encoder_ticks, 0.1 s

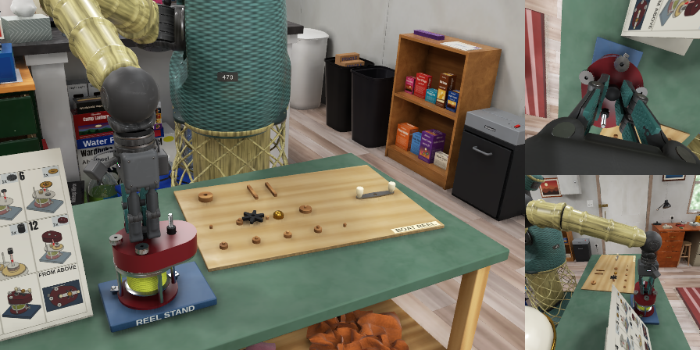R joints 115 16 45 64 -50 -71 98, 949 -126 159, 0 0 -100, -92 -39 0, 22. Torso joints 551. Camera 1755 49 631, -91 3 -42, 3 100 2
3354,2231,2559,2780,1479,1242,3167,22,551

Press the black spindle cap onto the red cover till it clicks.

3352,2230,2558,2778,1479,1245,3166,11,551
